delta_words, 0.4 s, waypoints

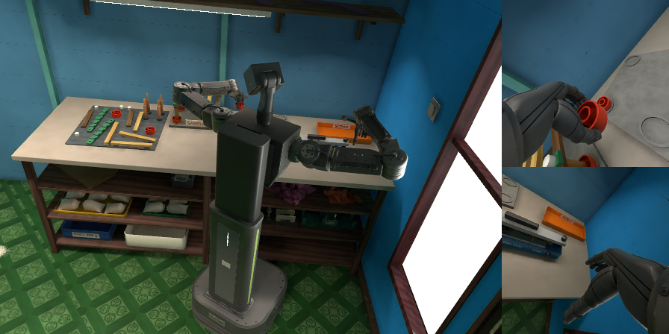R 578 908 1503, 0 100 0, 52 0 85, 81, tips 13 -10 103, 18 89 104, 3 90 105, -11 90 102, -24 88 86. L 19 1007 1958, 4 98 17, -27 17 -95, 50, tips 13 -8 105, 18 -71 105, 3 -71 105, -11 -66 103, -24 -67 91. Base. Camera 1184, 5 59 80, 100 -8 0

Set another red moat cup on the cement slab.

R down 1 tipaway 0 L right 161 down 51 away 2 cw 21 tipright 1 close 15t501488499i500506500m500506499r500499500l500499500 B500500500
